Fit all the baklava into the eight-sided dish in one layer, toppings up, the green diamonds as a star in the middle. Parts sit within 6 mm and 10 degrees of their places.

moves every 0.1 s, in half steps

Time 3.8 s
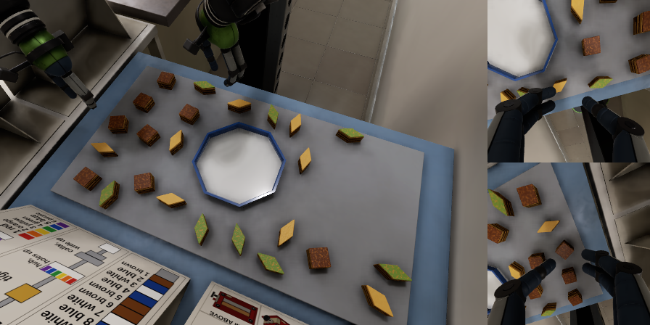C564 R411610347500600500423500564039t500472646i512527646m488527646e430557438 L487610365501600500429501570039t500529645i512473646m488473646e543564427

B506533495
L512500496500498502500 B508544494
B509552493
B510557492
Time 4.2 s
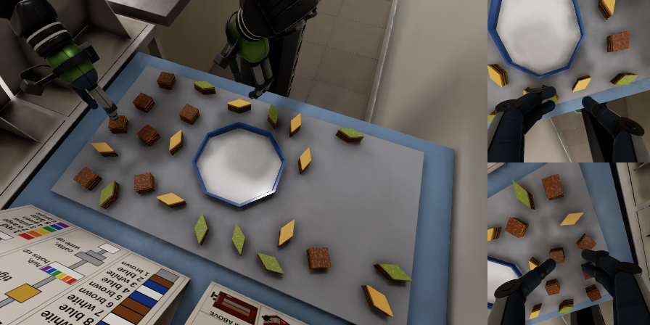C564 R427610338500600500425500566039t500472646i512527646m488527646e445557430 L503610355500600500430500571039t500529645i512473646m488473646e558564417

B510558492
B510556492
B509551493
B507543494
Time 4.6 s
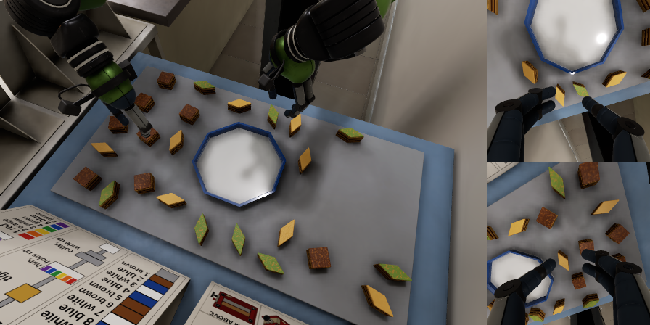C564 R445610328500600500426500567039t500472646i512527646m488527646e466557420 L522610343500600500431500573039t500529645i512473646m488473646e578564404

B505533496
B504521497
hold
hold
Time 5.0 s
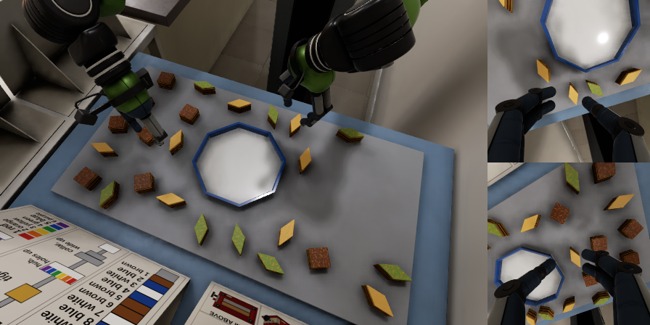C564 R451610324500600500427499568039t500472646i512527646m488527646e474557415 L528610339500600500432500573039t500529645i512473646m488473646e587564398

hold
hold
hold
hold
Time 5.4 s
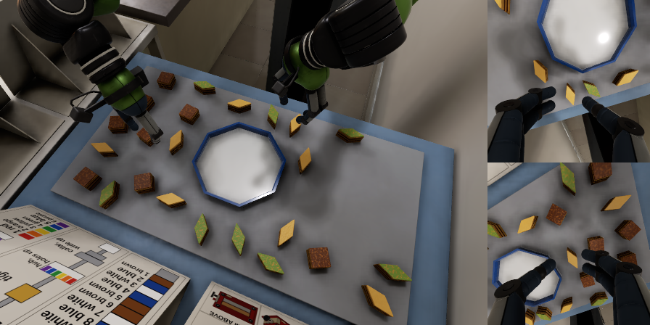C564 R449610325500600500427500568039t500472646i512527646m488527646e474557415 L526610340500600500432500573039t500529645i512473646m488473646e586564398

hold
hold
hold
hold
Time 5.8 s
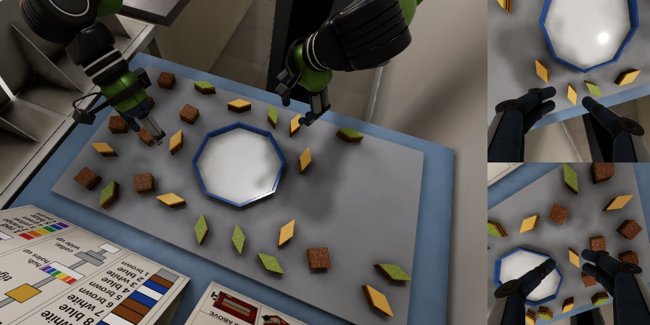C564 R450610325500600500427500568039t500472646i512527646m488527646e474557415 L527610339500600500432500573039t500529645i512473646m488473646e586564398

hold
R500508502e499508496 L500508502e498508498
R502522502e499522496 L502522502e498524498
R502540502e499538496 L502542502e498540498
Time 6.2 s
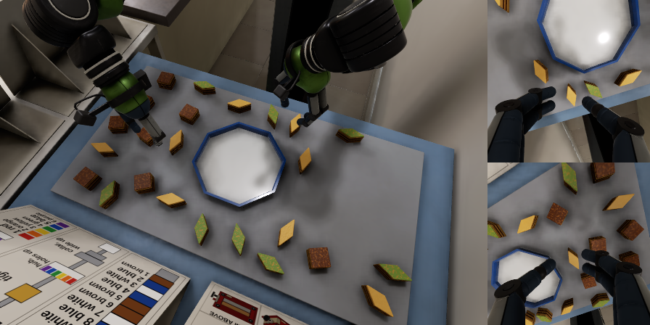C564 R450612325500600500427500568039t500472646i512527646m488527646e474559415 L527612339500600500432500573039t500529645i512473646m488473646e586565398

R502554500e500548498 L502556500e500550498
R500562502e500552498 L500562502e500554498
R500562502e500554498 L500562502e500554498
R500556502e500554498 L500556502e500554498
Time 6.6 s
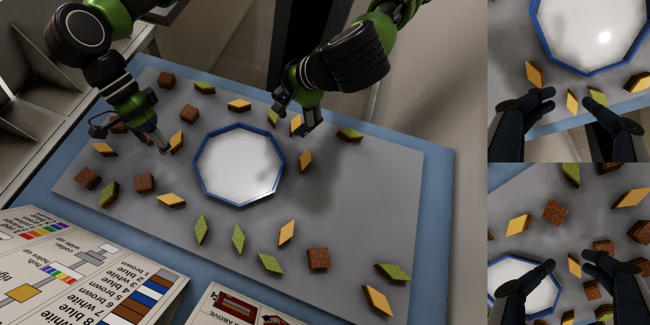C564 R450623325500600500427500568039t500472646i512527646m488527646e474567415 L527623339500600500432500573039t500529645i512473646m488473646e586574398

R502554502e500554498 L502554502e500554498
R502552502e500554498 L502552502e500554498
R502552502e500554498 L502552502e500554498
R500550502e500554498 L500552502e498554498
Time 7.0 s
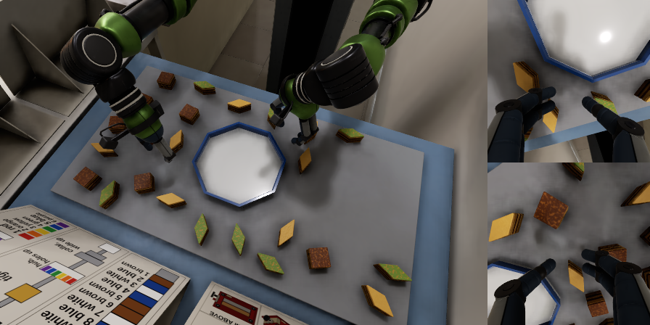C564 R450632325500600500427500568039t500472646i512527646m488527646e474576415 L527632339500600500432500573039t500529645i512473646m488473646e586583398

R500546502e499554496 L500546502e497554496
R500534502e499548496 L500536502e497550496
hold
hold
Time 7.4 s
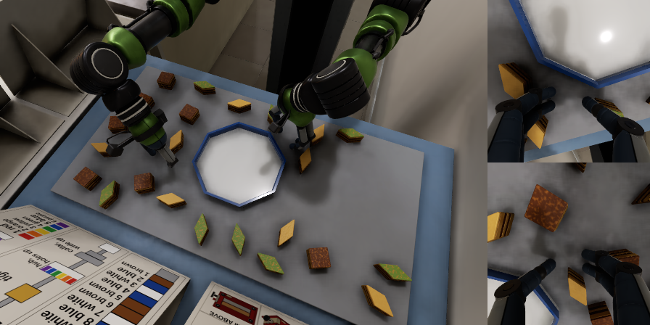C564 R450637325500600500427500568039t500472646i512527646m488527646e474584415 L527637339500600500432500573039t500529645i512473646m488473646e586591398

hold
hold
R500474502i500500501m500500501 L502472502i500499500m500499500
R504450507 L502448500500498500500t500498500i500501500m500501500
R519442537500498500500 L508438486500492500500i500502501m500502501
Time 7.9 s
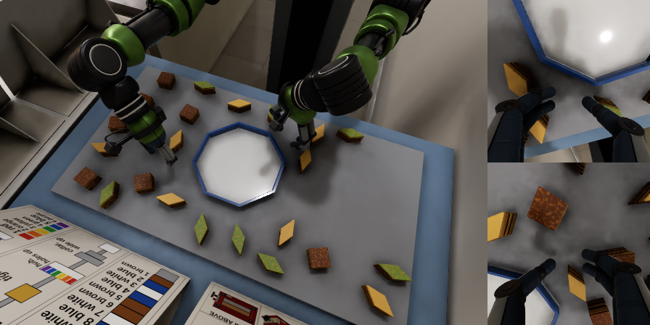C564 R450634325500600500427500568039t500472646i512527647m488527647e474585415 L527634339500600500432500573039t500528645i512473646m488473646e586591398

R535454566500496500500 L513450473500482500500i500501500m500501500
R533472565500496500500 L522466457500474500500i500502500m500502500
L528478448500466500500t500498500
L531490441500464500500t500501500i500499500m500499500
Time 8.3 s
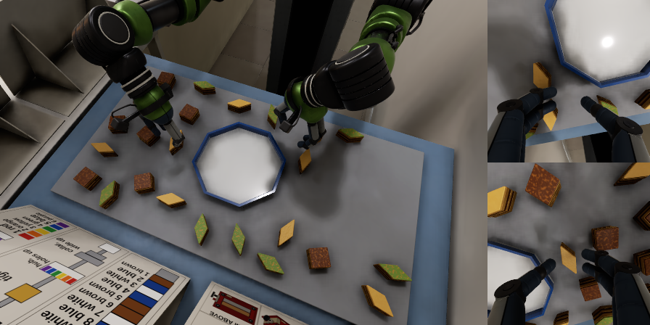C564 R454628334500600500425500567039t500472646i512527647m488527647e477588423 L530627333500600500423500564035t500526645i512474646m488474646e585591395

R503500504 L529500439500464500500t500498500i500502500m500502500
L525506448500470500500t500500501i500500501m500500501
L519508462500476500500
L512504479498484500500t500501500
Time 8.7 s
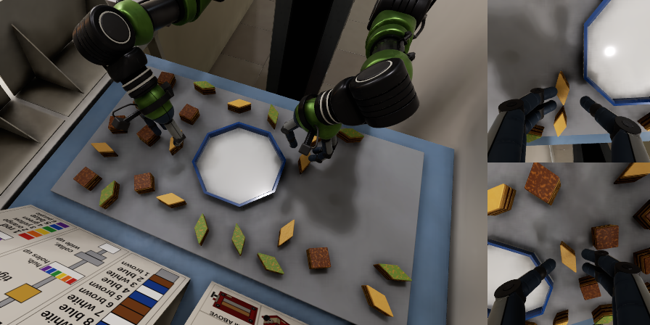C564 R454628334500600500425500566039t500472646i512527647m488527647e477588423 L534628324500600501413499548034t500526646i512475647m488475647e585591392

hold
hold
Li500500499m500500499
hold
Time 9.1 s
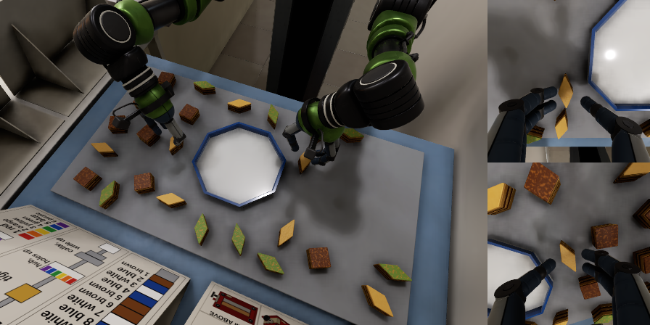C564 R455628334500600500425500566039t500472646i512527647m488527647e477588423 L535628323500600500411500545035t500527645i512475647m488475647e585591392

hold
hold
hold
L505506505500502500500
L507512505
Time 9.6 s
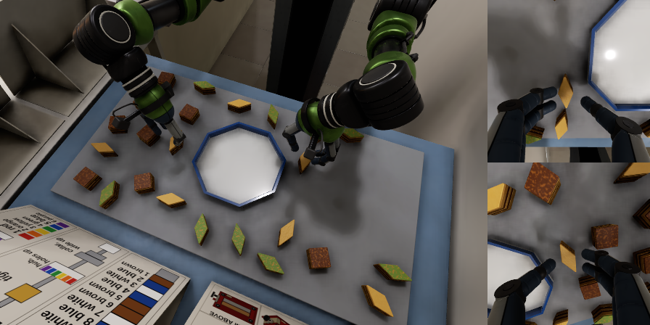C564 R455628334500600500425500566039t500472646i512527647m488527647e477588423 L535628323500600500411500545035t500527645i512474646m488474646e585591392

L507526505502502500500
L505536503
L503540504
L503534504
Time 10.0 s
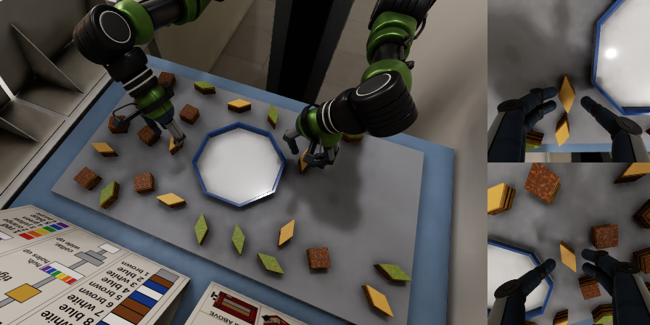C564 R455628334500600500425500566039t500472646i512527647m488527647e477588423 L535633323500600501411500546035t500527645i512474646m488474646e586591393

L500522502
hold
hold
hold
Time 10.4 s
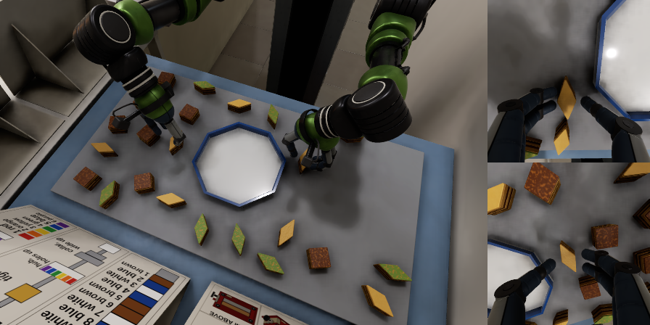C564 R455628334500600500425500566039t500472646i512527647m488527647e477588423 L535636323500600501411500546035t500527645i512474646m488474646e586591393

hold
Lt500496500i500504500m500504500
hold
Lt500496500i500504500m500504500
Lt500496500i500504500m500504500
Lt500496500i500504500m500504500
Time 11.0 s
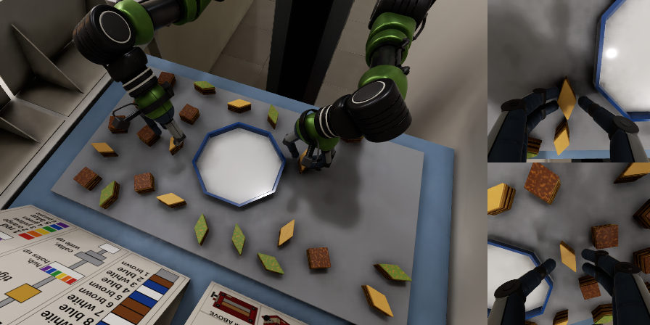C564 R455628334500600500425500566039t500472646i512527647m488527647e477588423 L535636323500600501411500546027t500522645i512479646m488479646e586591393

Lt500496500i500504500m500504500
Lt500496500i500504500m500504500
Lt500499500i500501500m500500501
Lt500498499i500501499m500501499
Lm500501499
L502490502t500496499i500503499m500503499
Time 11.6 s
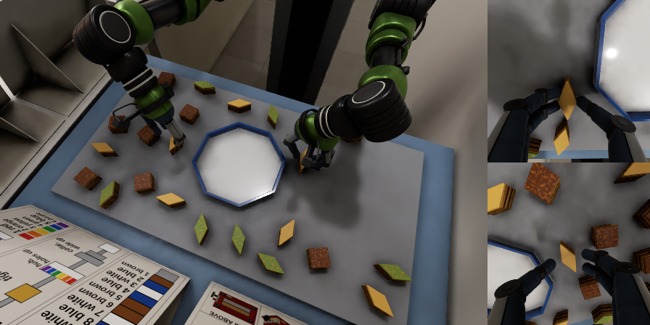C564 R455628334500600500425500566039t500472646i512527647m488527647e477588423 L535636323500600501411500546022t500519645i512481646m488481646e586591393

L502474502
L500458502
L496446503
L488446500500496500500
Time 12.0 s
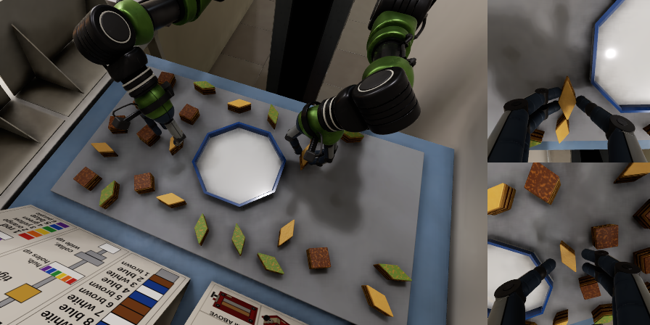C564 R455628334500600500425500566039t500472646i512527647m488527647e477588423 L535630323500600501411499546020t500519645i512481646m488481646e585591393

L476456501500486498500
L461468499498476498500
L447478498498470500500
L441488499500466502500
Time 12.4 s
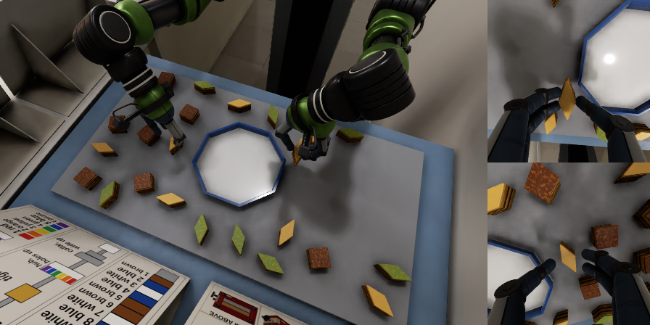C564 R455628334500600500425500566039t500472646i512527647m488527647e477588423 L530625323500600500407500536020t500519645i512481646m488482646e584590391

L438498498500464502500
L445504499500464500500
L455506499498466500500
L469506500498474500500
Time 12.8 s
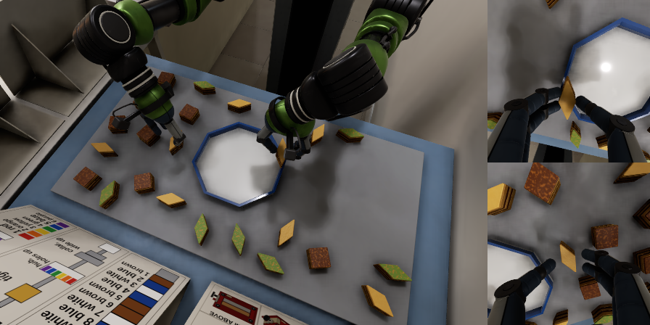C564 R454628334500600500425500566039t500472646i512527647m488527647e477588423 L519625322501600500401501514020t500518645i512481646m488482646e582590390

hold
hold
hold
hold
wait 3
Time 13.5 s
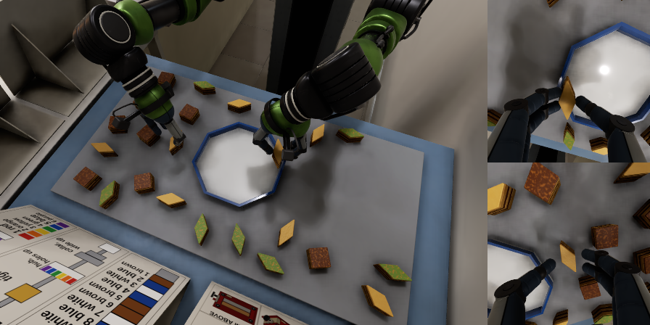C564 R455628334500600500425500566039t500472646i512527647m488527647e477588423 L518626322500600500401500510020t500518645i512481646m488482646e582590391

R507504503500498500500 L501506506500494500500
R513512504 L504512507500488500500
R513526504 L504520509
R509536502 L503524506
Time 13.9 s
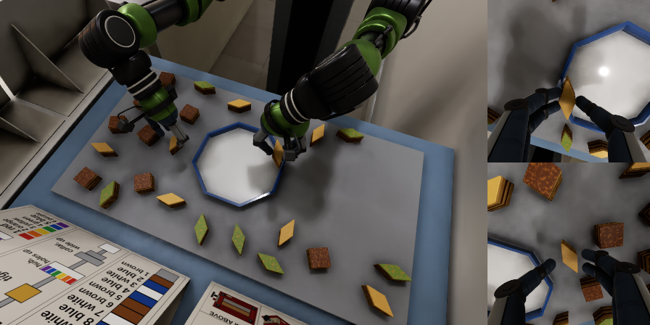C564 R456631334500600500425500566039t500472646i512527647m488527647e478588424 L518628323500600500400500505020t500518645i512481646m488482646e582590392

R502538502 L503528504
R500534502 L502528502
R500522502 L500528502
L500526502
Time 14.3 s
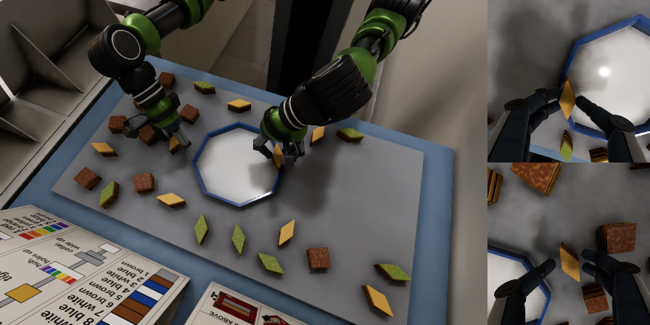C564 R456636334500600500425500566039t500472646i512527647m488527647e478588424 L518632323500600500400500505020t500518645i512481646m488482646e583591393

L500518502
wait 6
R502498500
hold
hold
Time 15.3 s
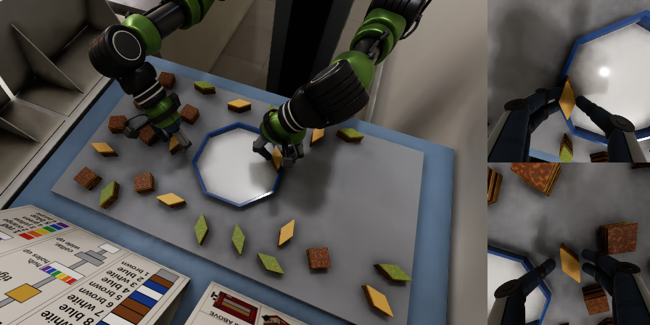C564 R456636334500600500425500566039t500472646i512527647m488527647e478588424 L518635323500600500400500505020t500518645i512481646m488482646e583591393

R500498500
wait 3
Rt500505500i500494500m500494500 Lt500499500i500501500m500501500
Lt500501500i500501500m500501500
Rt500505500i500494500m500494500 Lt500502500i500498500m500498500
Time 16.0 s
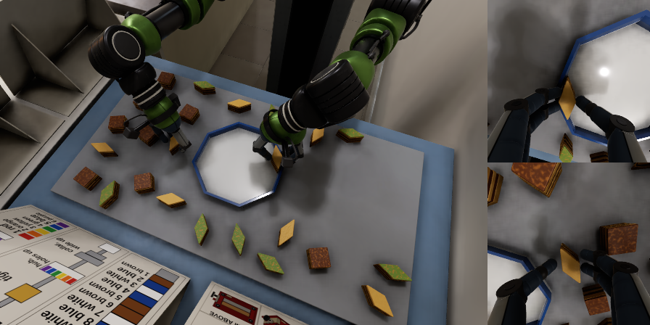C564 R456636334500600500425500566032t500475646i512524647m488524647e478588424 L518635323500600500400500505020t500519645i512481646m488482646e583591393

Rt500505500i500494500m500494500 Lt500503500i500497500m500497500
Rt500505500i500494500m500494500 Lt500504500i500495500m500495500
Rt500505500i500494500m500494500 Lt500506500i500495500m500493500
Rt500500499i500494500m500499500 Lm500493500
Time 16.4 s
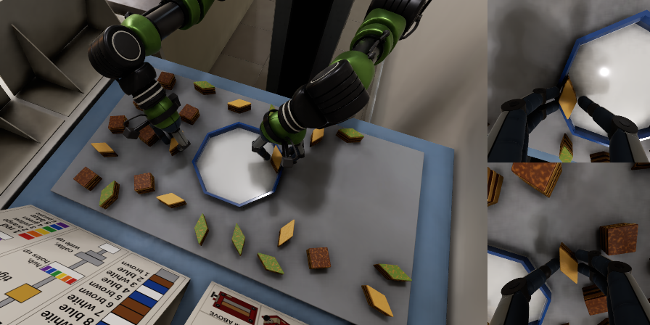C564 R456636334500600500425500566022t500479646i512517647m488519648e478588424 L518635323500600500400500505029t500523646i512477646m488478646e583591393

Rt500499500i500494500m500499499 Lm500495500
Ri500494500 Lm500499500
Ri500494499 Li500499500
Ri500494500
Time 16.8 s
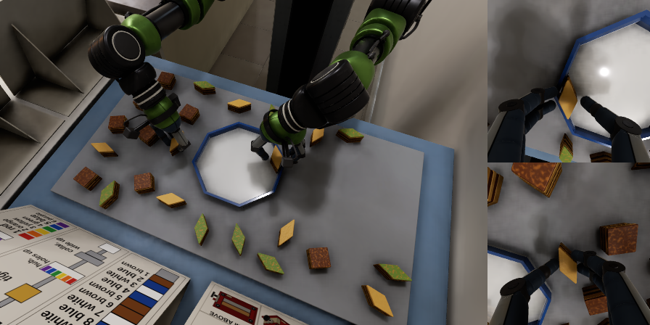C564 R456636334500600500425500566021t500478646i512512647m488519647e478588424 L518635323500600500400500505035t500526645i512476646m488474646e583591393

Rt500504499i500498499m500497499
R502490502 L502488502
R502474502t500505498i500498498m500497499 L502468502
R502458502t500504499 L510454490500494500500
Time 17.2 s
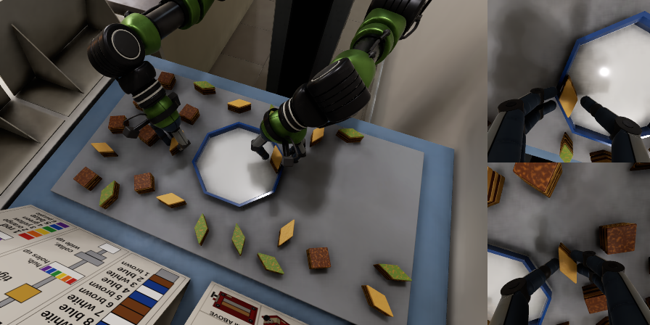C564 R456635334500600500425500566019t500479646i512511647m488518646e478588424 L518633323500600500400500505035t500526645i512475646m488474646e583591393

R504446499 L525454473500484500500
R513448493500494500500 L545462450500472500500
R525456483500484500500 L564472430500462500500
R539468470500474500500 L575482416500456500500
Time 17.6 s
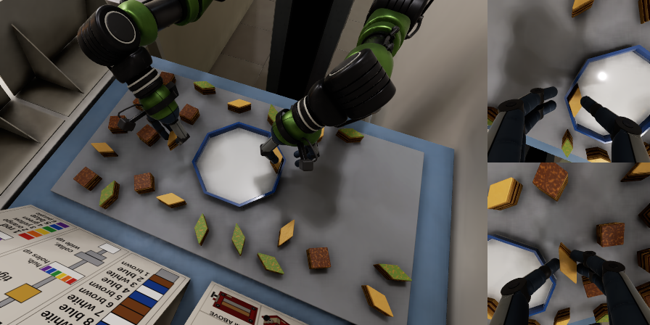C564 R458627333500600500423500563018t500479645i512511647m488518646e478588422 L524626316500600500400500492035t500526645i512475646m488474646e583590391

R553480459500466500500 L582492409500454500500
R562488451500460500500 L583496406500454500500
R564496451500458500500 L585498406500454500500
R557502456500460500500 L585498406498456500500
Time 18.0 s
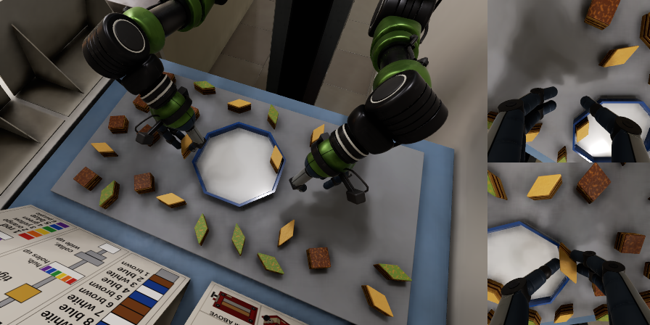C564 R467625325500600500411500546018t500479645i512511647m488518646e478585414 L538625300500600501406500466035t500526645i512475646m488474646e584589385

R546506464500466500500 L583498406498456498500
R532506477500476498500 L583498406498458498500
R518504488 L582498407498458498500
L583498406498460498500
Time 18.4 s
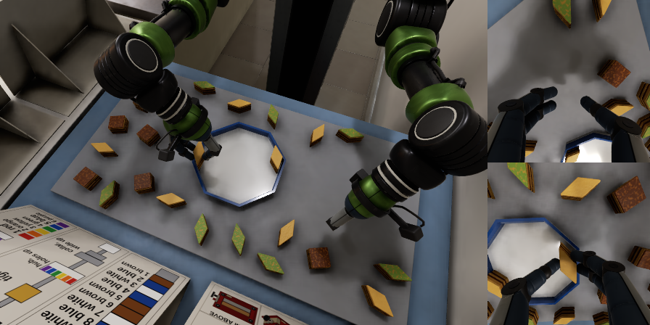C564 R473626320500600500405500531018t500480645i512511647m488518646e478583408 L552625284500600500417500444035t500526645i512475646m488474646e585587377

L584498408500460500500
L582500410500462500500
L577506414500464500500
L569514423498468498500
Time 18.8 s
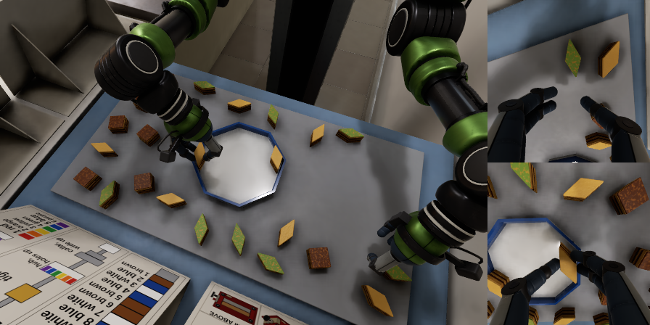C564 R474626320500600500405500530018t500480645i512511647m488518646e478583408 L566626268499600501432500427035t500526645i512475646m488474646e587583366

L555520438498474498500
L537520460498482498500
hold
L507504495
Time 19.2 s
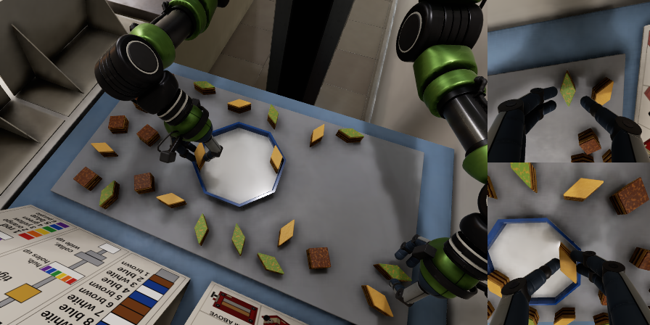C564 R474626320500600500405500531018t500480645i512511647m488518646e479583408 L573629260500600501442500419035t500526645i512475646m488474646e588580360

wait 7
R499498504
hold
hold
hold
R496504503 L499516504
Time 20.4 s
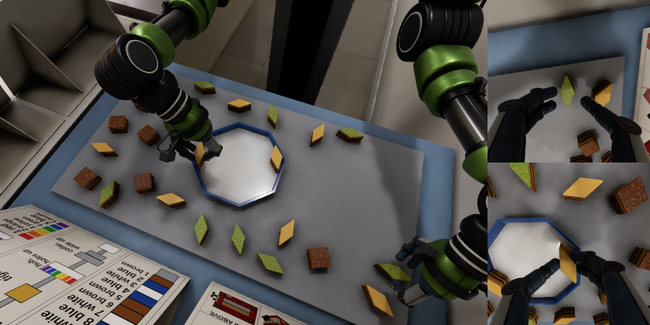C564 R473626320500600500405500531018t500480645i512511647m488518646e478583408 L573629259500600500442500419035t500526645i512475646m488474646e588580360

R493508504500498502500 L499534504
R493516505 L499542504
R496522503 L498534502
R498528502 L500520502
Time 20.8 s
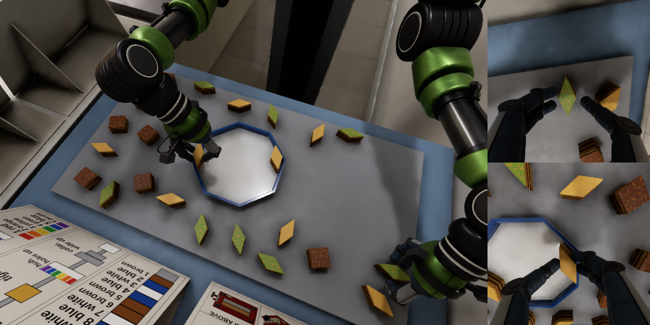C564 R472628320500600500405500530018t500480645i512511647m488518646e478583409 L573635259500600500442500419035t500526645i512475646m488474646e588581360

R500530502
R501530504
R501528504
hold
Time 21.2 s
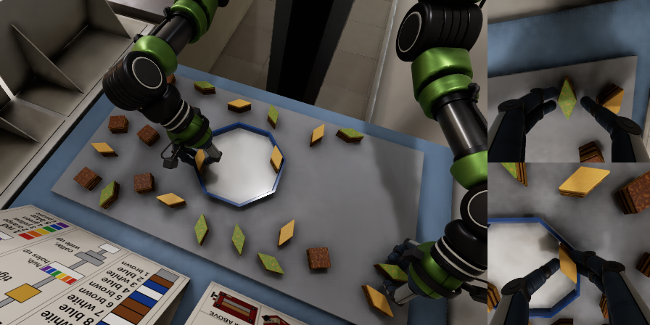C564 R473634320500600500405499530018t500480645i512511647m488518646e479583409 L573637260500600500442500419035t500526645i512475646m488474646e588581361

R498510502
hold
hold
hold
Rt500502500i500499500m500499500 Lt500495500i500504500m500505500
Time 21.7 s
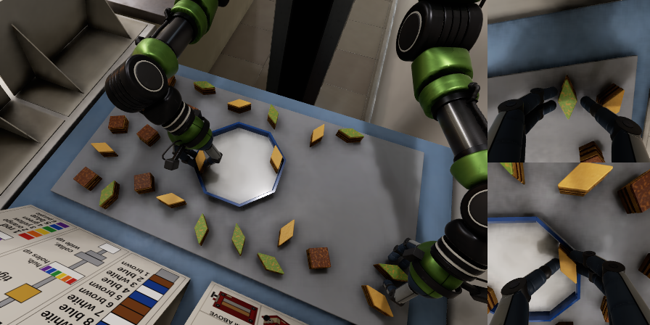C564 R473635320499600500405499530018t500480645i512510646m488517646e479583409 L573637260500600500442500419035t500526645i512475646m488474646e588581361

Rt500499500i500500501m500500501 L498498502
Rt500498500i500502500m500502500 Lt500495500i500504500
Rt500497500i500503500m500503500 Lt500495500i500504500m500505500
Rt500496500i500505500m500505500 Lt500495500i500504500m500504500
